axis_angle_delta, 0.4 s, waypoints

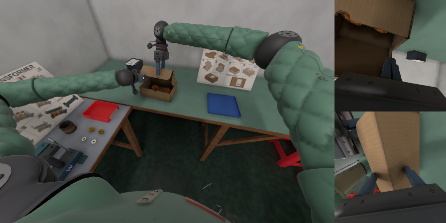R 776 209 186, -24 2 -97, 97 -9 -24, 77. L 768 332 135, 87 -6 -48, 6 100 -3, 2. Base. Camera 140 23 546, 65 14 -75, 22 -98 0

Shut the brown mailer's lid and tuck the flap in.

right position: 0.0 0.0 0.0; rotation: 0.38 0.92 0.04 0.6
left position: 0.0 0.0 0.0; rotation: 0.97 0.03 0.23 0.2; gripper: 2.4
base: 0.0 0.0 0.0
